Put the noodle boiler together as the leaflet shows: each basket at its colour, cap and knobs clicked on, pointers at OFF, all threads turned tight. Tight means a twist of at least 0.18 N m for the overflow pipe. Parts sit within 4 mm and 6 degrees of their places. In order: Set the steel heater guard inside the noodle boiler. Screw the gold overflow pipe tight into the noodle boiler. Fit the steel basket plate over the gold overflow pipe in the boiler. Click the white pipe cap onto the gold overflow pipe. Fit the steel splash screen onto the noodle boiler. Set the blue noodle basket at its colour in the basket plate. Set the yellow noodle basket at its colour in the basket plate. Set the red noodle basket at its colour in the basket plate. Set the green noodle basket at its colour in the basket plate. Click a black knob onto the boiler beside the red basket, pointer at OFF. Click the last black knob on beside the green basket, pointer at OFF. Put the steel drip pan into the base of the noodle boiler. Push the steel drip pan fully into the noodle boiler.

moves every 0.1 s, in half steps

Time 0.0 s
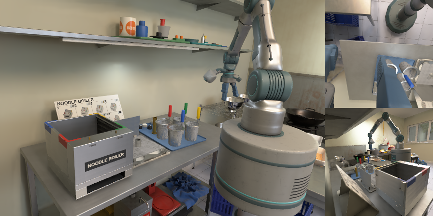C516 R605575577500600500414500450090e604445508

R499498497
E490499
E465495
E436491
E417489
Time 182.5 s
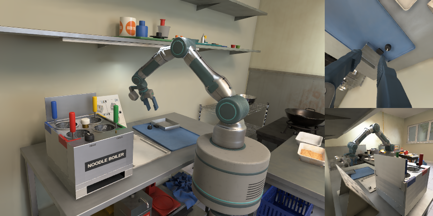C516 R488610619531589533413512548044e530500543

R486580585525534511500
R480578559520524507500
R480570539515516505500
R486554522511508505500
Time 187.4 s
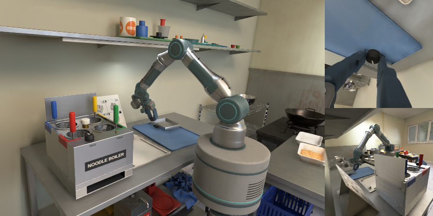C516 R491621610528585544416499554033e527502542

R506436376497478499500
R500440373497478499500
R496442374496476497500
R494442373497474499500
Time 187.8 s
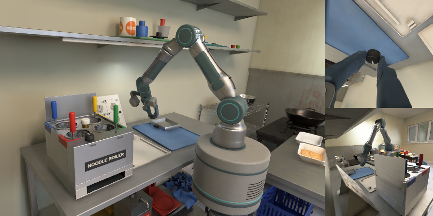C516 R491609585520586548408500539033e534486524

R493442372497474499500
R491442371497472499500
R489444373499472498500
R490444372498470499500
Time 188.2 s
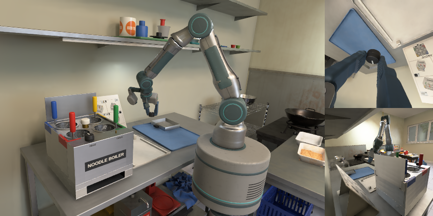C516 R488598558510585551402500519033e544476508

R490446371498470498500
R487446370498470500500
R485446371498472500500
R484448369498472500500
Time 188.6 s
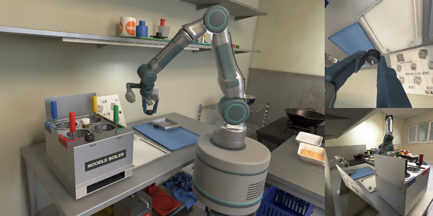C516 R485586532499585552400500498033e556470496

R482450368498472498500
R477454369498472498500
R472458368498472500500
R464464367498474500500
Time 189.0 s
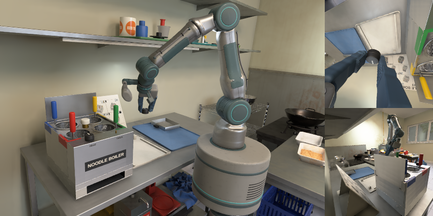C516 R480578505489585551402500478033e563468489

R456472366498476500500
R444482370498478500500
R434490378498480499500
R430500396498484499500
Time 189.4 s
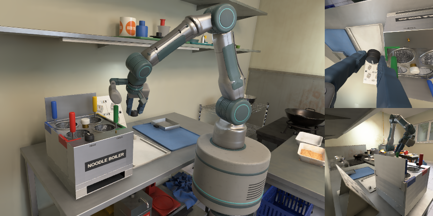C516 R468574479483586549407501464033e556470480

R429510415497486501500
R437520437497490501500
R449526456499492502500
R467522472499494502500
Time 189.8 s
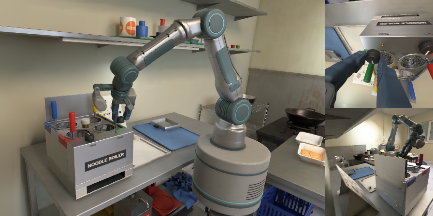C516 R455579468480586547409501458033e545477473

R482514483
R494506493
hold
hold
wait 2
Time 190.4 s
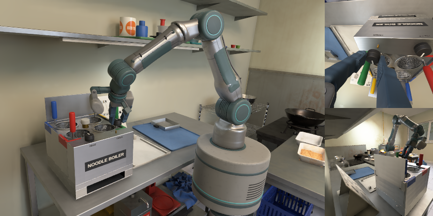C516 R454581466479586547410501457033e543478471

R499502497
R495510496499502502500
R495520496
R497524496
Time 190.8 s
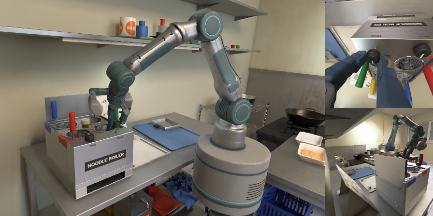C516 R453583466479586547409500458033e541479470

R501524498
R503520499
R502514501
R502508501
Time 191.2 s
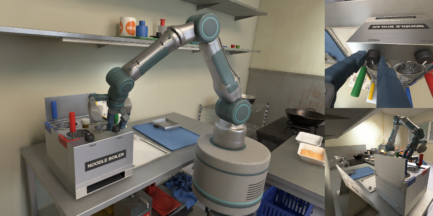C516 R452588466479586547409500458033e539481469

R503504499
hold
hold
R503498499
hold
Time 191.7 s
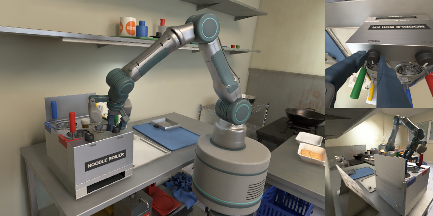C516 R452588466479586547409500458033e539481469

R503500499
R503504499
R503510499
R501512498
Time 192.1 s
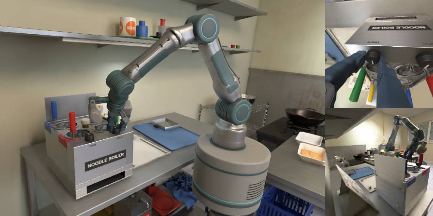C516 R452590466479586547409500458033e538481469

R501512498
R501514498
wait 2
R501508498
R501500498
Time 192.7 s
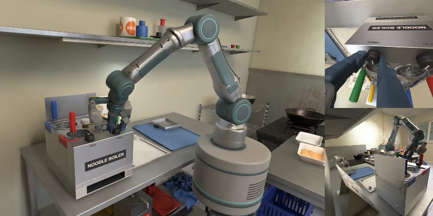C516 R453590466479586547409500458033e537482469

R501496498
R501490498
hold
hold
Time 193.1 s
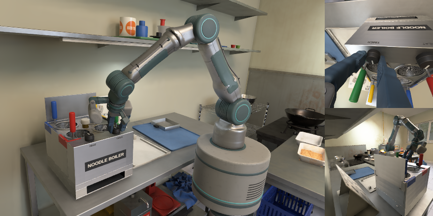C516 R453590466479586547409500458033e538482469

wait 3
R501490498500500500510
R501490498500500500509
hold
hold
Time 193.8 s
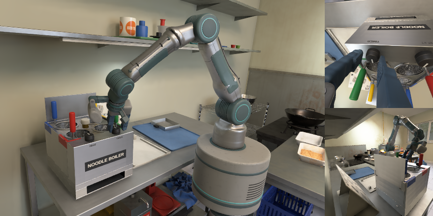C516 R452589466479586547409500458042e538481469

hold
hold
R501494498
R498488495
R500474491
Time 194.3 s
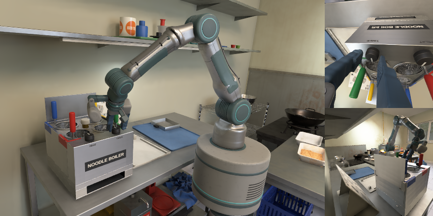C516 R452588465479586547409500458042e538481469

R503454488
R514444493499500502509
R528450506498498499500
R544462529497496496500
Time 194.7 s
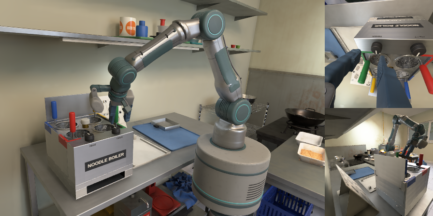C516 R455578465479586546410500457051e544478471

R558476554496494494500
R570492581494494490500
R573508604490494488500
R567518618487496486500
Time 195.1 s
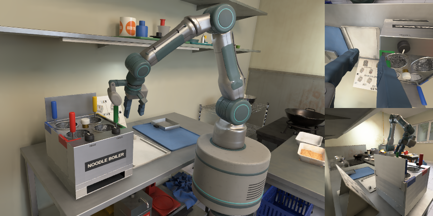C516 R469578483482590540412503453051e556471481

R559524625486498488500
R550528628486498492500
R547532629486496497500
R541532631486496501500
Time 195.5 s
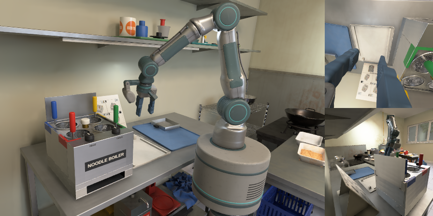C516 R479585510486595528413502450051e564467492

R535534631486498504500
R530536634491498507500
R528536635497496510500
R527536635500496512500
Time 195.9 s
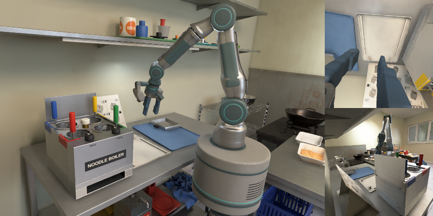C516 R485592537480596521415493448051e566467500

R527538636503496514500
R525538638509494512500
R524538638514494511500
R524536637517494511500
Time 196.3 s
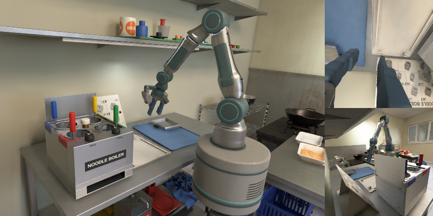C516 R490601565471592525418489444051e561470511

R525536636519494510500
R523534629522496507500
R522532615519496504500
R519524594516496502500
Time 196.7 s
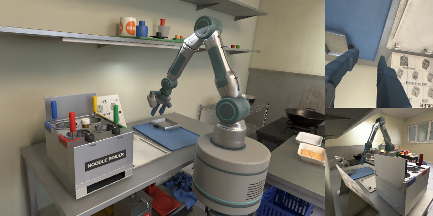C516 R494609589466587535421493440051e556475525

R516516576514498501500
R513512562512500501500
R515518576514500501500
R519532597518500499500
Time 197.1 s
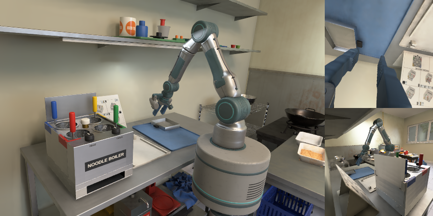C516 R497613604465584542421498438051e554480534

R519544610520500497500
R517550605518500496500
R511550586514500496500
R506546562510500498500
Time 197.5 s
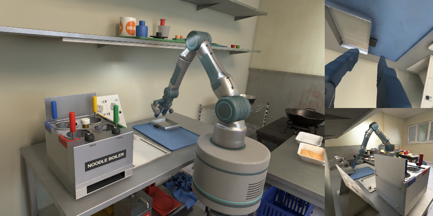C516 R499624625467580550422506438051e550490549

R501536540507500498500
R501524524
R499510510
hold
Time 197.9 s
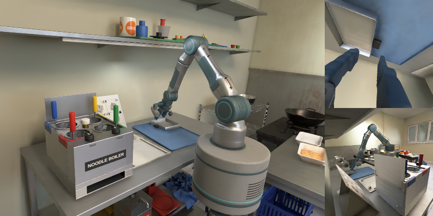C516 R499628629467579552422508438051e548496555

R501498498
hold
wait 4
R500496497
R498496496
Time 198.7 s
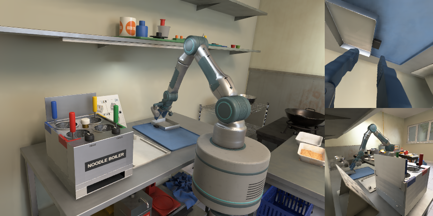C516 R499628629467579552422508438051e548496555

hold
hold
hold
R502508501
R499520504
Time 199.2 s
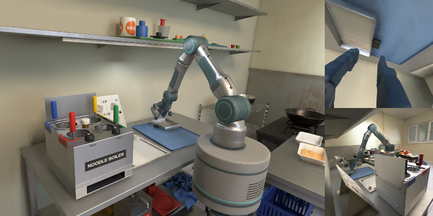C516 R499629629467579552422508438051e547496555

R498536509
R498546512
R497548510
R495542509
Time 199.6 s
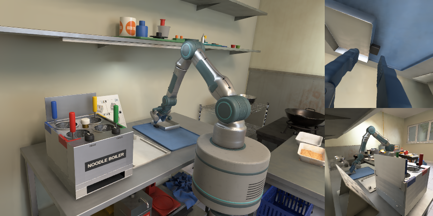C516 R498638632467579552422508438051e544503560

R495536509
R495532509
R496526507
R496516505
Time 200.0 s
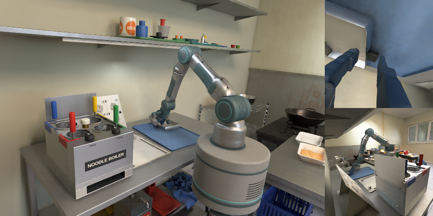C516 R497646634467579552422508438051e542510564

R499506502
R501500498
hold
hold
hold
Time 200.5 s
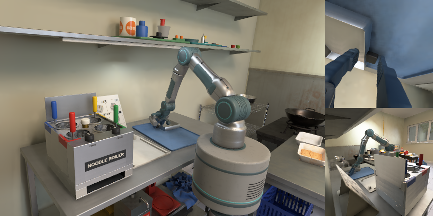C516 R497647634467579552422508438051e541511564

R504498501
R506498502503502500500
R507498504
R506498502500500500460
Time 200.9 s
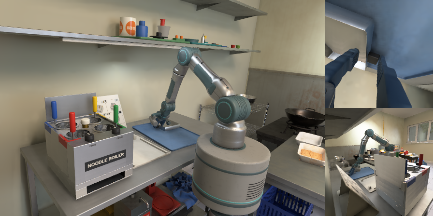C516 R498647635468578553421509439051e542511565

R504498501500500500460
R503498500500500500460
R501498498500500500468
R503494500
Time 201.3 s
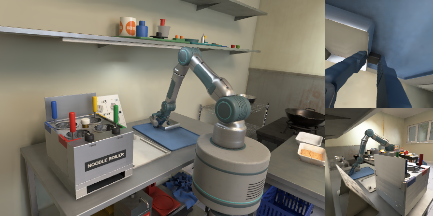C516 R498647635467579552421508439031e542511565

R503482500
R501466498
R498442490503498500500
R494422479506496500500
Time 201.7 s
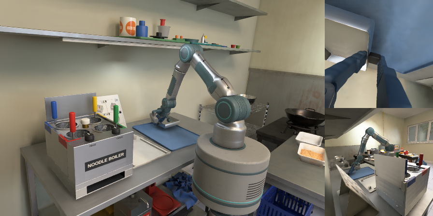C516 R497639634467578553422508438031e544506562

R487408460507494501500
R479404442506492502500
R475406426506488502500
R471412419506486503500
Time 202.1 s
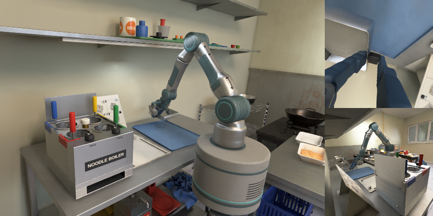C516 R493620621462575553426510434031e547492549

R469420414507486504500
R468426411506484506500
R466430406504482504500
R466430404505482506500
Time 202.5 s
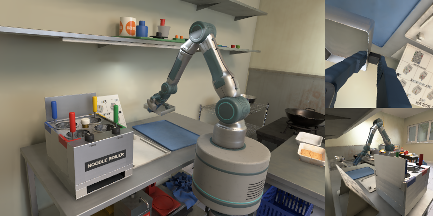C516 R486605603454572551433509426031e551480534

R463432403507482505500
R464434401508480507500
R464436400508478507500
R465438398506478508500
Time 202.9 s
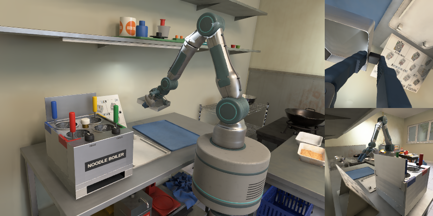C516 R478593582444567548443510418031e558472519

R463438398506478510500
R463438399508478509500
R464438397508476512500
R464438395508476512500
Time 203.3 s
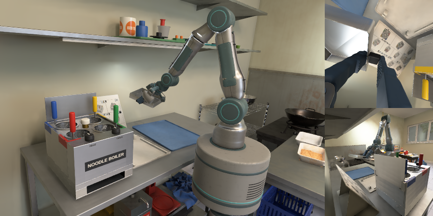C516 R471581561432561541456511411031e566468507

R465438395505476513500
R466438395505476513500
R466440393506474513500
R468440393506474515500
